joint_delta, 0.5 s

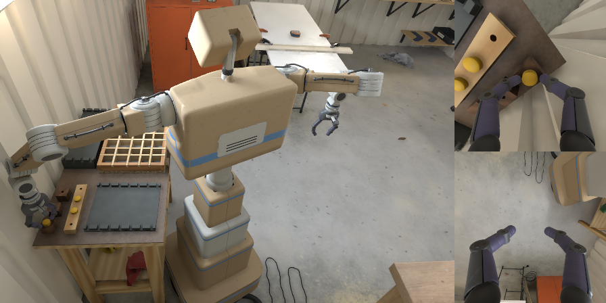R joints 73 145 -101 129 -65 -1 6, -31 -547 192, 0 0 -100, 41 91 0, 49, tips 0 -33 146, 0 33 147. L joints 79 91 -134 67 -37 19 11, 125 699 56, 0 0 -100, -42 91 0, 32, tips 0 25 146, 0 -24 146. Torso joints 628. Base. Camera -762 484 1137, 60 -40 -69, -49 -87 8

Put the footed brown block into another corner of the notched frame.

R500500500500500500500501i500501500 L500501500502502499501489t500494500i500505500 B500500500
